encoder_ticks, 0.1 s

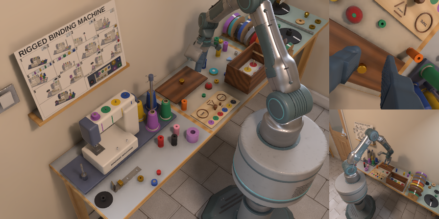R joints 4 39 101 17 49 -51, 558 19 157, -12 23 -97, -56 79 26, 36. Torso joints 188. Base. Camera -506 875 1341, 57 -36 -74, -53 -85 0
2096,2497,3197,2242,2604,1464,36,188,0,0,2048

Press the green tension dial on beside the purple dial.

2097,2498,3195,2243,2605,1462,36,188,7,-25,2048
